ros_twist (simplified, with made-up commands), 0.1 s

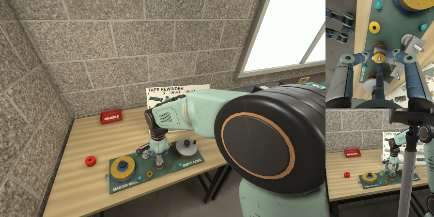R 424 202 72, -1 0 -100, 100 3 -1, 35, tips 0 -25 147, 22 13 147, -22 13 147. Base. Camera 65 205 619, 81 -5 -58, -6 -100 0

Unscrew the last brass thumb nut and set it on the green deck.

twist: {linear: {x: 0.000, y: 0.000, z: 0.000}, angular: {x: -0.05, y: 0.01, z: -2.04}}
gripper: {position: 0.035}
thumb: {thumb_x: 0.000, thumb_y: 0.000, thumb_z: 0.000}
index: {index_x: 0.000, index_y: 0.000, index_z: 0.000}
middle: {middle_x: 0.000, middle_y: 0.000, middle_z: 0.000}
cmd_vel: {linear: {x: 0.000, y: 0.000}, angular: {z: 0.00}}
